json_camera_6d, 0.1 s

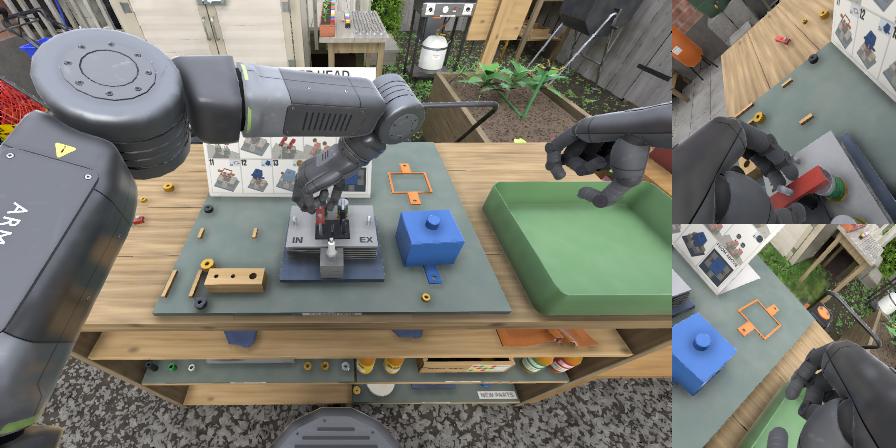R 325 -49 385, 1 68 73, -26 -71 66, 16, tips 18 25 106, 17 68 108, 6 43 74, -10 40 66, -22 39 59. L -29 -37 534, -1 68 74, 100 -1 2, 19, tips 15 -30 124, 24 -64 125, 7 -64 126, -10 -40 66, -22 -39 59. Base. Head 0 45. Camera 495, 0 -68 -73
{"right": {"position": [0.325, -0.049, 0.385], "rotation": [-0.967, 0.194, -0.168, -0.256, -0.707, 0.660], "gripper": 0.016, "thumb": [0.018, 0.025, 0.106], "index": [0.017, 0.068, 0.108], "middle": [0.006, 0.043, 0.074], "ring": [-0.010, 0.040, 0.066], "little": [-0.022, 0.039, 0.059]}, "left": {"position": [-0.029, -0.037, 0.534], "rotation": [-0.020, -0.737, 0.676, 1.000, -0.007, 0.023], "gripper": 0.019, "thumb": [0.015, -0.030, 0.124], "index": [0.024, -0.064, 0.125], "middle": [0.007, -0.064, 0.126], "ring": [-0.010, -0.040, 0.066], "little": [-0.022, -0.039, 0.059]}, "base": [0.000, 0.000, 0.000], "head": [0.001, 0.787]}

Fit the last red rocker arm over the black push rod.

{"right": {"position": [0.325, -0.049, 0.385], "rotation": [-0.967, 0.194, -0.167, -0.256, -0.707, 0.660], "gripper": 0.016, "thumb": [0.018, 0.025, 0.107], "index": [0.018, 0.068, 0.108], "middle": [0.006, 0.043, 0.074], "ring": [-0.010, 0.040, 0.066], "little": [-0.021, 0.039, 0.059]}, "left": {"position": [-0.030, -0.047, 0.523], "rotation": [-0.020, -0.737, 0.675, 1.000, -0.007, 0.023], "gripper": 0.020, "thumb": [0.015, -0.029, 0.124], "index": [0.024, -0.064, 0.125], "middle": [0.007, -0.063, 0.126], "ring": [-0.010, -0.040, 0.066], "little": [-0.021, -0.039, 0.059]}, "base": [0.000, 0.000, 0.000], "head": [0.001, 0.787]}
